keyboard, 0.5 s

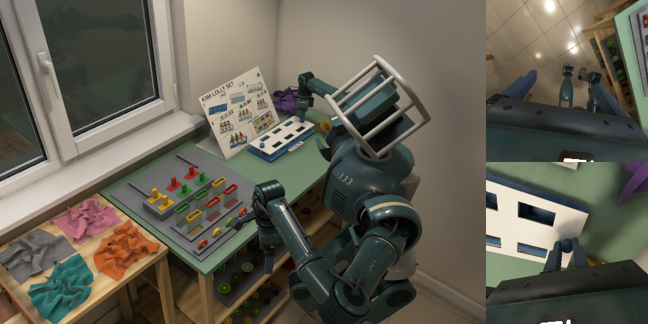R 293 1072 1781, 0 100 1, 22 -1 98, 21. L 66 887 776, 0 100 0, -7 0 100, 110. Base. Camera 1136, 0 60 80, 100 0 0

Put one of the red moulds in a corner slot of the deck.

R> r9 z15
